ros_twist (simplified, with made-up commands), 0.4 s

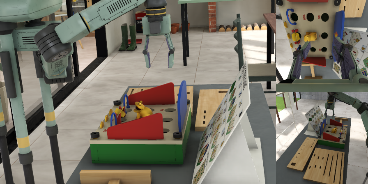R 656 -211 269, 1 0 -100, 100 0 1, 61. Base. Camera 876 -1640 611, -20 94 -29, 98 18 -7

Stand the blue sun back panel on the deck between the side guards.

twist: {linear: {x: -0.216, y: 0.081, z: 0.022}, angular: {x: -0.01, y: 0.00, z: 0.00}}
gripper: {position: 0.114}
cmd_vel: {linear: {x: 0.000, y: 0.000}, angular: {z: 0.000}}
